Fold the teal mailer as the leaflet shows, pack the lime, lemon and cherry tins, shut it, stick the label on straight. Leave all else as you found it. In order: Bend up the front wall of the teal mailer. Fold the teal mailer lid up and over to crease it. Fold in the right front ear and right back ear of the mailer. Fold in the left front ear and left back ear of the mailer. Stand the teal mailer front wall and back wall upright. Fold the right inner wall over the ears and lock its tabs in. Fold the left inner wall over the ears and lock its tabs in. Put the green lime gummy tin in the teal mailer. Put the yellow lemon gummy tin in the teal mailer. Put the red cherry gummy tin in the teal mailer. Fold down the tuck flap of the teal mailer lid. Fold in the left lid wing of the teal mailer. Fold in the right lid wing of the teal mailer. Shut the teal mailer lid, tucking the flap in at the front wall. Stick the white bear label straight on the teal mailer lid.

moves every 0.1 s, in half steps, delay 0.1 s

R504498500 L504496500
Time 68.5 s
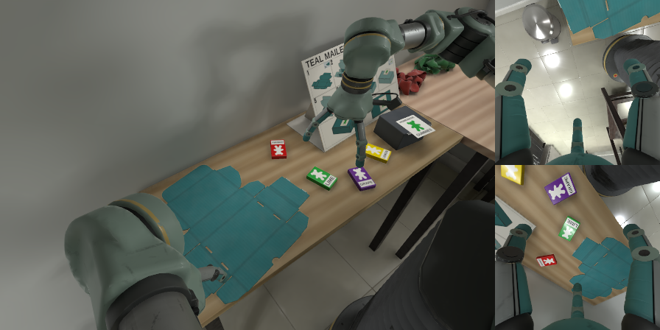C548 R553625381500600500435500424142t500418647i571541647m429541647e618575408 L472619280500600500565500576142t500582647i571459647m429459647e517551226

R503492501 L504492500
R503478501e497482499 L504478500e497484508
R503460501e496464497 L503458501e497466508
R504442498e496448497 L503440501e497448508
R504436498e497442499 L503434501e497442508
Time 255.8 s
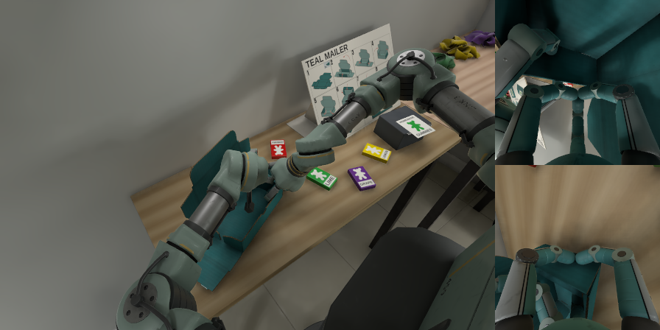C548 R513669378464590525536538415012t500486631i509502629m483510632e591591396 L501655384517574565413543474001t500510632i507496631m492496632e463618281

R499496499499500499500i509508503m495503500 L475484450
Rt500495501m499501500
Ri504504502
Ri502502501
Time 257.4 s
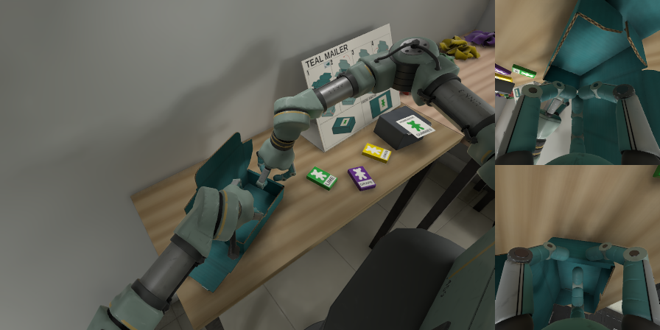C548 R509659380479598501547510412029t500478632i520511632m480512632e588584395 L490647348514580559418542462005t500510632i509495633m491495633e448612255

R482472484462494497500 L441492379441452481500
R477488470470498501500 L440496381441452481500
R471498461476498501500 L441506388447456484500
R472504458479500501500 L443522402454462486500
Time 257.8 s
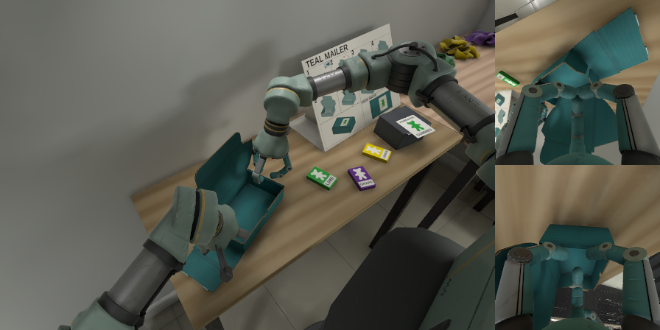C548 R506655378481596480549492413029t500478632i520511632m480512632e587585395 L481647329510593535435533431005t500510632i509495633m491495633e445603246

R472506458480500502500 L450542426468474489500
R474506464483500502500 L456558448480484494500
R482504473 L464570468
L469574479
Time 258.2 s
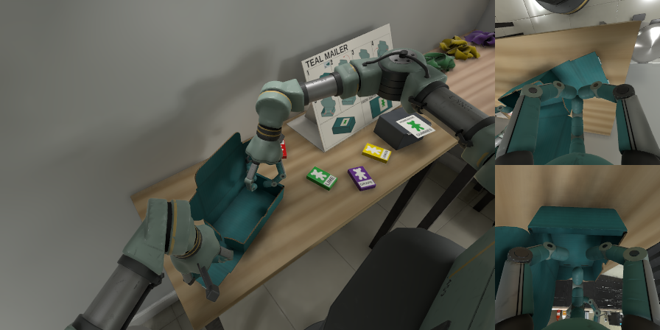C548 R501657371481593470549483415029t500478632i520511632m480512632e583589394 L473654317512597520448524418005t500510632i509495633m491495633e444602239

L472574485
L476568487
L485548490
hold
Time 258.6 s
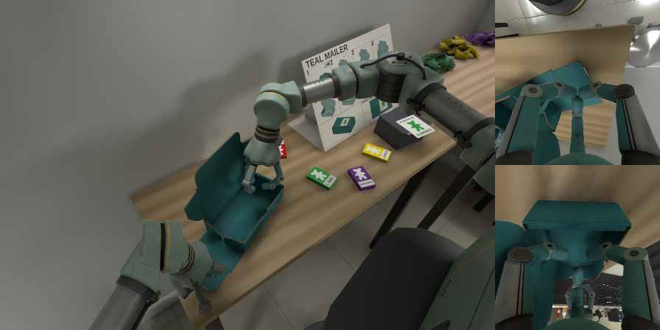C548 R500657370480593469549482415029t500478632i520511632m480512632e581590394 L469665315512597520449523417005t500510632i509495633m491495633e444607235

L497506497500500500500
L501500499
hold
hold
hold
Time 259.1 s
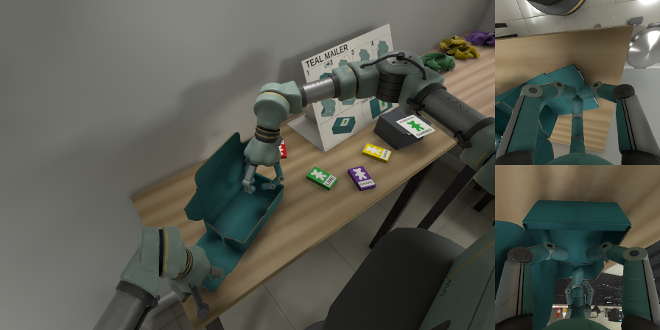C548 R500657370480593469549482415029t500478632i520511632m480512632e581590394 L468667314512597519449523417005t500510632i509495633m491495633e445609234

hold
L504498502
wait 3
R506498497500502500500t500502500i499500500m501499500 L500496503500502500500t500502500i501499500m498499500
R506500495500504500500t500510500i491495500m508495500 L497496503500504500500t500510500i509495500m491495500
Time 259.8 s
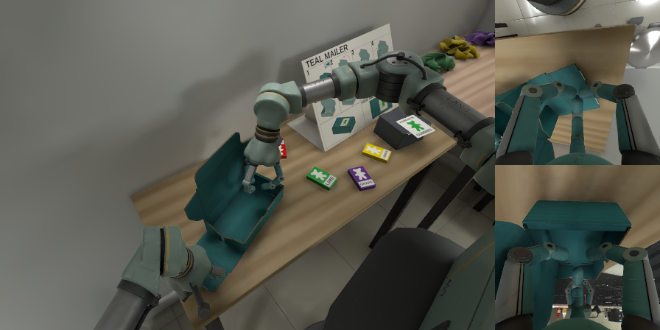C548 R500657370480593469549482415029t500478632i520511632m480512632e581590394 L468668314512597519449523417005t500510632i509495633m491495633e445609234

R500510492507504496500t500512500i490494500m510494500 Lt500518501i516491500m484491500
R493524487516504491500t500504500i496498500m505497500 Lt500517502i515492500m485492500
R488540487519502488500t500504497i493496495m507496495
R488550490517500489500t500501500i497498500m502498500 Lt500504500
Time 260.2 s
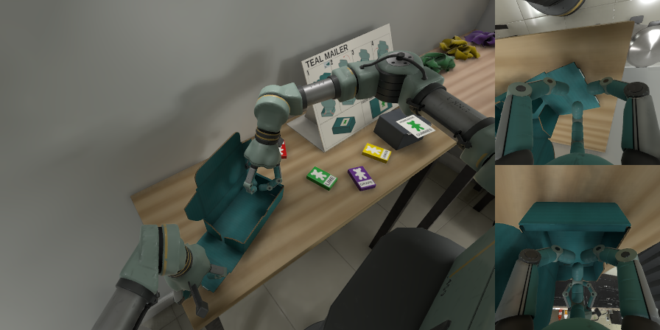C548 R500658369481594471547483413010t500488632i512507633m488507632e580590393 L467667315512597519447523418035t500526633i522487633m478488633e445609235

R492556494t500504498i493496496m507496496 Lt500501499i502499500
R497558497t500510493i486492489m514492489 L503498500
R501554499t500501500i498499500m501499500 Lt500500499
R504546499t500501500i497499499m502499500
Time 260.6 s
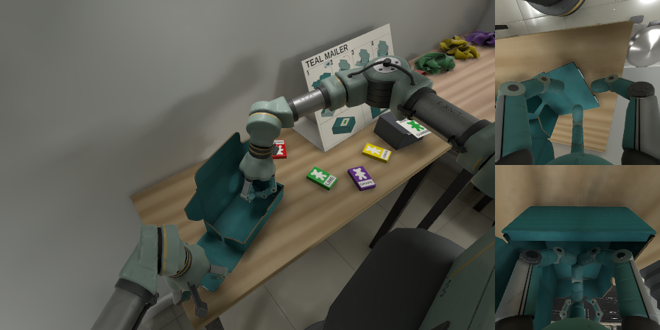C548 R498666368486597478546487412001t500490630i507503630m493504629e575592391 L467667315512597519447523418044t500530633i526485633m474485633e445609235

R504538499t500497503i502502503m498502503
R503530500t500499502i503502502m498502503
Ri502502502
Ri502501502
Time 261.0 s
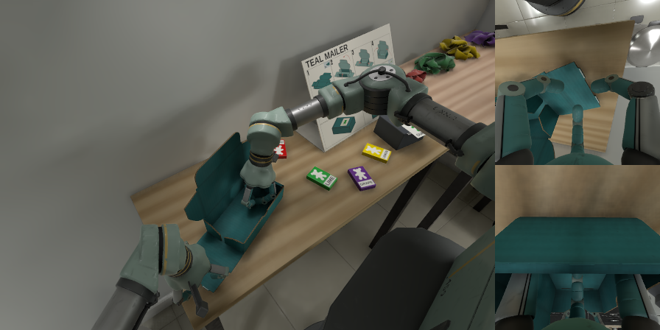C548 R498673368486597479546487412002t500491631i507504631m492504631e574596391 L467667315512597519447523418045t500530633i526485633m474485633e445609235

R503514497t500498503
Ri503501503
Rt500497504i503500504
R504514496i504500504
Rt500496505i504500505
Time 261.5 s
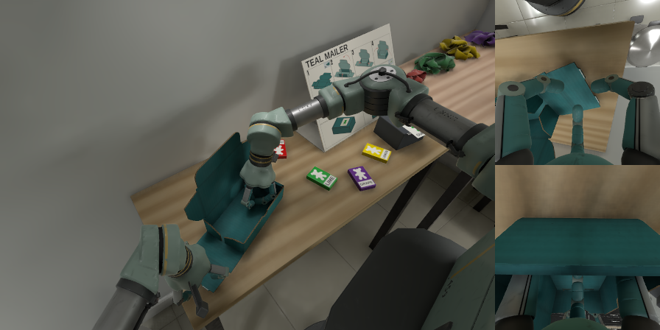C548 R498673369485597479546488412002t500492631i507505630m491505633e574597390 L468667315512597519447523418045t500530633i526485633m474485633e445609235

Rt500495505
Ri505500505
Rt500495505i505500505
Rt500494505i506501505 L500498500
Rt500494506i506501506 L499498501
Ri507501506
Rt500493506
hold
Rt500493506i508501506
hold
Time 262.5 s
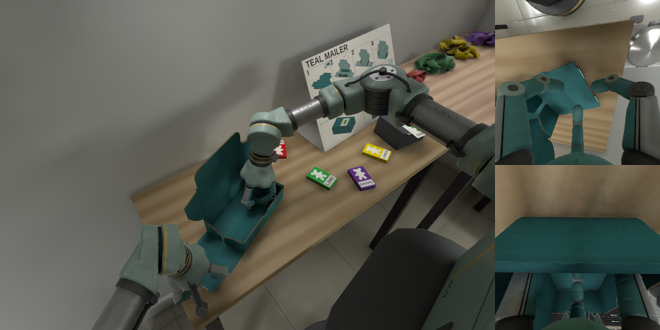C548 R498673368485597479546488412002t500491632i507504631m491505633e574596390 L467667315512597519447523418045t500530633i526485633m474485633e445609235

Rt500492507i509502507
L501506501
L504520504
Rt500491507i510502507 L505530509
Ri510503507 L508530512
L508520514
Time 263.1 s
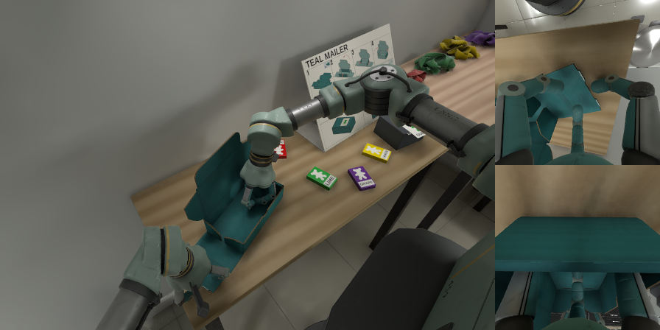C548 R498673368485597479546488412002t500491632i507504632m491505633e574596390 L468670316512597519447523418045t500530633i526485633m474485633e445611236

Ri511503507 L511510514
Rt500491507 L512502516
Rt500490507i511504507 L515502519
Ri512504507 L514498517
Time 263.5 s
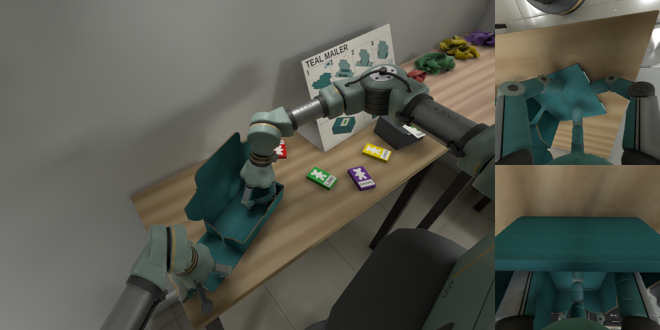C548 R498673368485597479546488412002t500491632i507504632m491505633e574596390 L469672318512597519447523418045t500530632i526485633m474485633e446612238

L511494514
L508488512
Ri511505507 L507480510t500495500
L508472512t500493499
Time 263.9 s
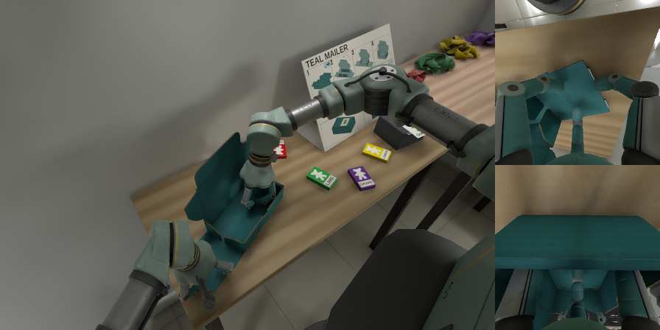C548 R498673368485597479546488412004t500490633i509504632m491505633e574596390 L470671319512598519447522418048t500535634i526485633m474485633e446612240

L511464514t500492498
Ri511506507 L514462517t500490497
L518460525t500489496
L519464526t500489496
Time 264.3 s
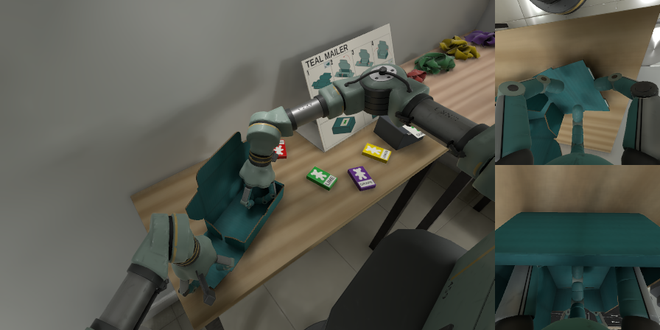C548 R498672368485597480546489412006t500488633i510505633m491505633e574596390 L470667320512597519447522418048t500535635i526485633m474485633e445610241

Rt500494505i508505506 L520466530t500490496
Ri507504506 L511474514504502499500t500491496
Rt500495504i506503505 L493486490507502496500
Rt500496504 L476504462513500493500t500501500
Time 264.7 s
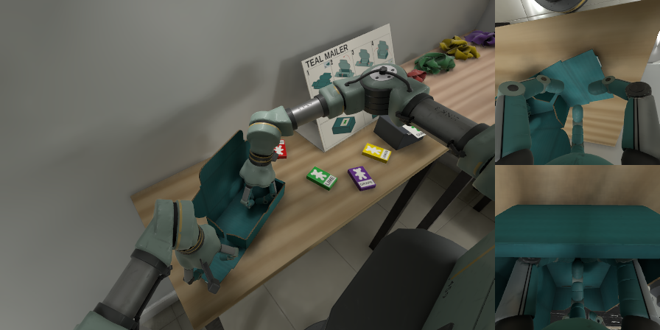C548 R498672369485597480546488412008t500487634i511507634m491505633e574596390 L473662324512597519447523418041t500525630i526485633m474485633e446608245

Ri505502505 L466526447517500489500t500505502
Rt500496503 L472542452519500488500t500506502e501532411
Rt500497503i504501505 L484550471514500489500e506536439
L497540497507500496500t500502501
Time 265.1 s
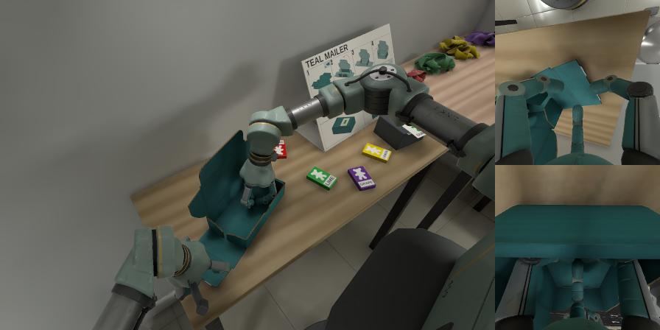C548 R498672369485597480546489412008t500487634i511507634m491505633e574596390 L468666317518595528448533421044t500529632i526485633m474485633e445611233

Rt500498503i503501505 L512526519500500500500
Rt500499502i503501504 L523508536494500505500
Ri502500504 L528498542490500507500
Rt500499502 L528482542
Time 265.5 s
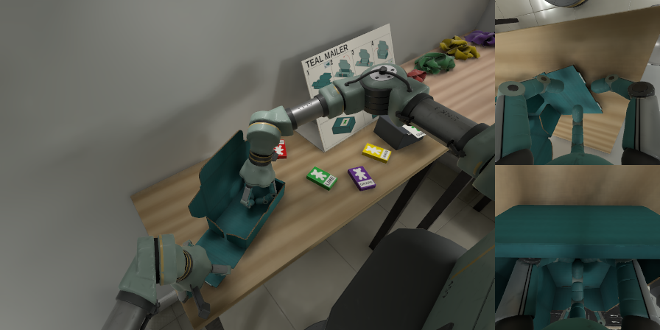C548 R498672369485597480546488412007t500488634i511507634m491505633e574596390 L470670319518594528448533421045t500530633i526485633m474485633e446614232

Rt500500502i502499504 L525466532493500504500
Rt500500502i502499504 L526448530499500501500t500495499
L530434532501500499500t500490497
Rt500499502i503500504 L527430543506500497500t500487496
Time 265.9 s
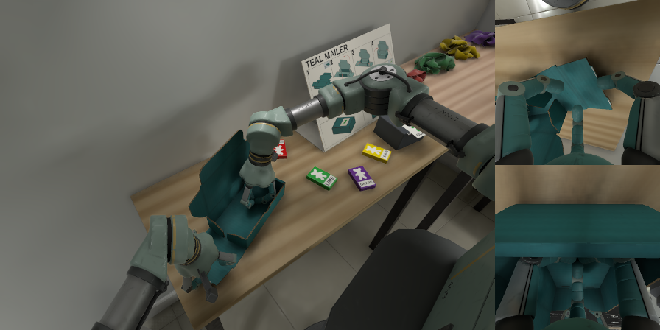C548 R498673369486597480546488412003t500490633i508504633m491505633e574596390 L473665323516596524448529419050t500539635i526485633m474485633e446612241

Rt500497502 L517432556507502496500t500488496
Ri505503504 L509440565507502496500t500490497
Ri505503505 L508444567509500495500t500499500
Ri506504505 L519452561512500492500t500504502
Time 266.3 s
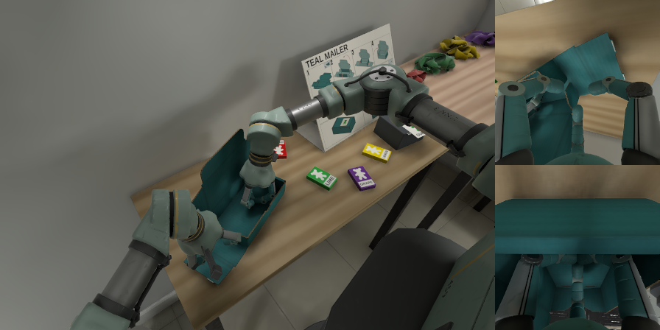C548 R498673369485597479546488412002t500491632i507503632m491505633e574596390 L475656332517595527448532421041t500525631i526485633m474485633e446607247

Rt500496503 L534460556516500491500
Ri506504506 L542472551519500488500m500499500
Rt500496504i507505506 L542484548519500488500
Rt500495504 L533492538514500489500
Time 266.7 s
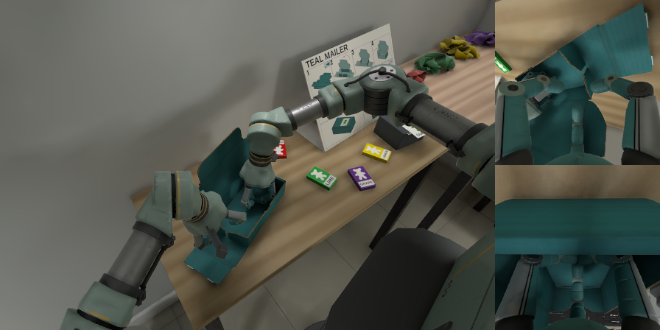C548 R498673369485597479547488412002t500491632i507503631m491505633e574596390 L480650341522591534450541424044t500530633i526485633m474485633e447607253

L520496525510500493500
Ri508506506
Ri508506507
Ri508507507
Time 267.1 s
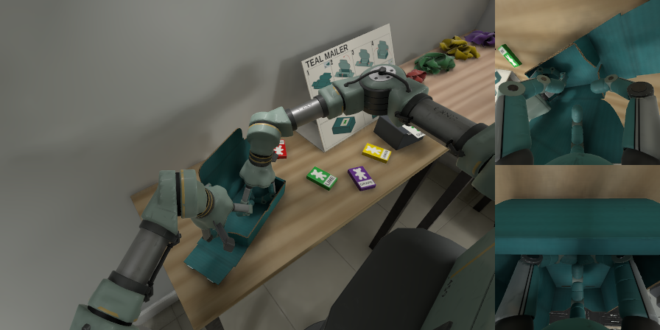C548 R498673369485597479547488412002t500491632i507503631m491505633e574596390 L483649345526588539452547426044t500530633i526485633m474485633e448610255

Rt500494505
Ri509507507
hold
Ri509508508
R507510496t500493505i510508508 L493502484493500504500
R507496496i510509508 L480510456484498509500
R510490505 L468516428474498516500
R514490520499498499500i510508507 L462522410470498520500
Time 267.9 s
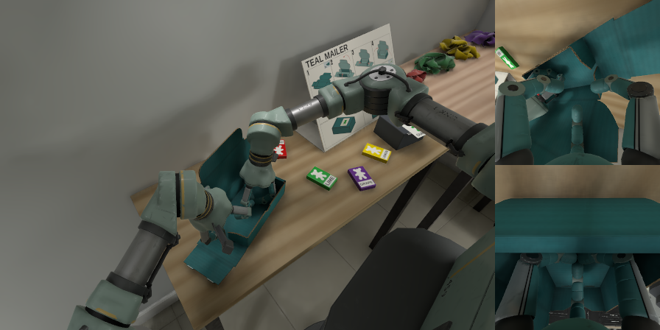C548 R498672368486597479547488412005t500489633i509506633m491505633e574596390 L482650342523590536451543424044t500530633i526485633m474485633e448609255

R516500526 L462530410471498519500
R515512522t500499501i506502503 L464538418477498516500
R512520513t500501500i504500502 L468548431483498511500
R508526506t500501500i503498502 L472554444
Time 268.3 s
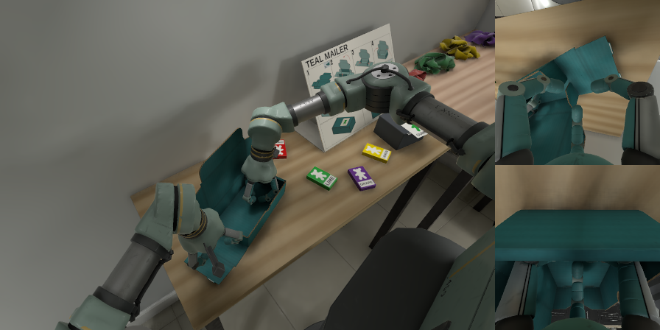C548 R499672371486597478547487413011t500486635i512512636m491505633e575595391 L475655328514596523449527418044t500530633i526485633m474485633e446605249

R507528504t500501500i503498502 L475560453e497518462
Rt500501500i503496502 L477562461e498524460
Ri503494502 L481554468499500501500
Rt500500501i503492502 L488536481
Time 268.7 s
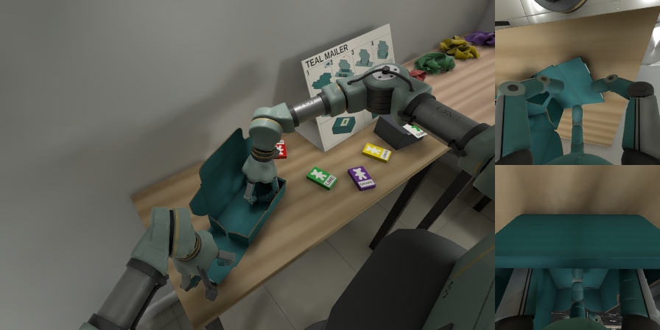C548 R500673372486597479547488413009t500489633i509514634m491505633e576596391 L471665320512597520448523417044t500530633i526485633m474485633e445607242

Ri503491502
Rt500499501i504491502
Ri505491503
Ri506492503
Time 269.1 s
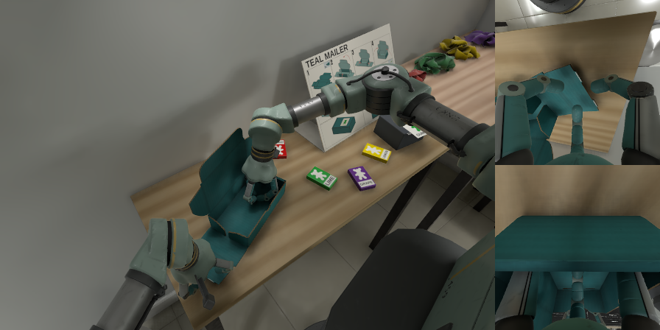C548 R500673372486597479547488413005t500491631i507510632m491505633e575596391 L470668318512597520448523417044t500530633i526485633m474485633e445609239

Ri507491503
Rt500498503i508492504
Ri509492504
L503502503
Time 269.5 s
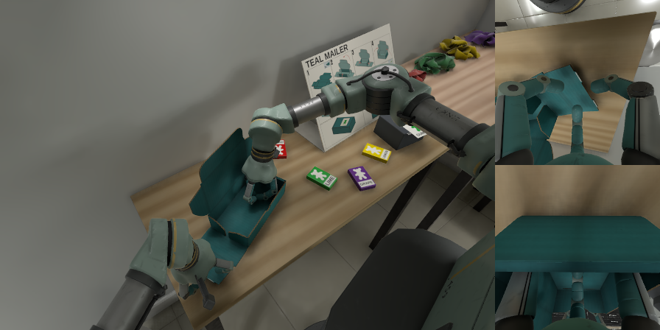C548 R500673372486597479547488413002t500491631i506504631m491505633e575597391 L470668318512597520448523417044t500530633i526485633m474485633e445609239

Rt500497504i510494505 L505512506
Ri510495505 L508520509
Ri511496505 L508522509
Ri511496506 L510518510
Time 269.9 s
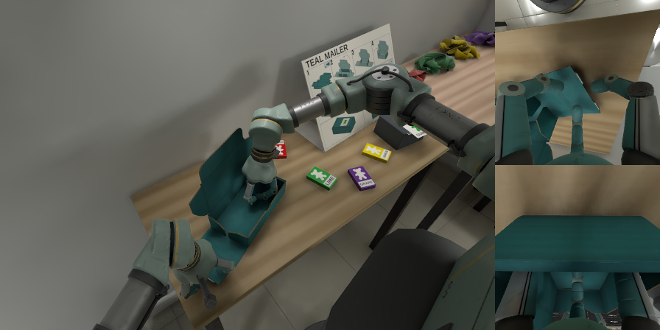C548 R500673372486597479547488413002t500490631i506503631m491505633e575597391 L470669319512597520448523417044t500530633i526485633m474485633e445610240

Ri512497506 L510510513
Rt500497505 L512504516
Ri513498507 L512498519
L511494517
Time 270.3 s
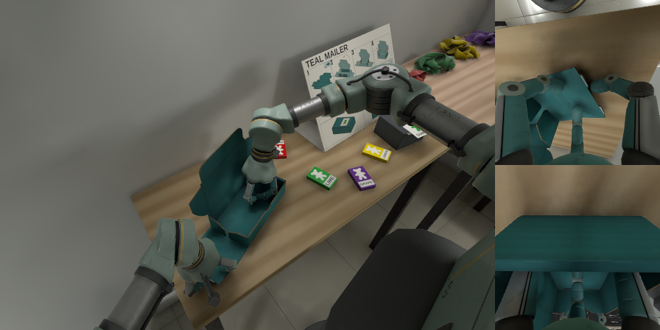C548 R500673372486597479547488413002t500491631i507503631m491505633e576596391 L472672321512597520448523417044t500530633i526485633m474485633e446612242

Ri514499507 L508488514
Rt500496505 L508482512
Ri514499507 L505476509
Ri515500507 L507472507
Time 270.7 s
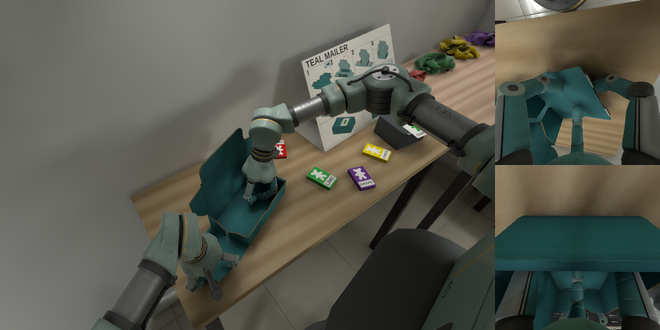C548 R499673372486597479547488413002t500491632i507503631m491505633e576596391 L473670323512597519448523417045t500530633i526485633m474485633e446612244

Rt500495505 L508470509
L510468513
Ri516501508 L512466519
Rt500494505 L515466522t500499499
